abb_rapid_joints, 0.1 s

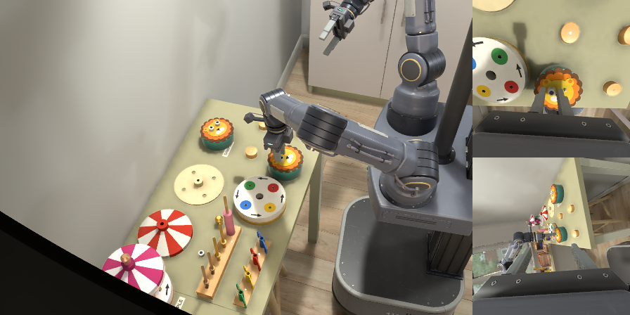R joints 34 14 -16 112 52 83 128, 371 -293 222, 39 85 -34, -14 -31 -94, 80. L joints 7 45 34 100 132 -63 43, 450 94 82, -5 1 -100, -17 -99 0, 23. Torso joints 446. Camera 210 1127 1336, 23 -61 -76, -96 -25 -8
T_ROB_R: MoveAbsJ [34.3,13.9,-15.8,112.5,51.8,83.5,128.2], vmax, fine, tool0;
T_ROB_R: g_MoveTo 79.6;
T_ROB_L: MoveAbsJ [7.0,45.4,33.8,100.0,131.6,-62.6,42.7], vmax, fine, tool0;
T_ROB_L: g_MoveTo 22.9;
Set_torso [446.0];

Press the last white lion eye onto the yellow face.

T_ROB_L: MoveAbsJ [9.3,44.6,34.6,94.7,133.3,-66.9,36.6], vmax, fine, tool0;
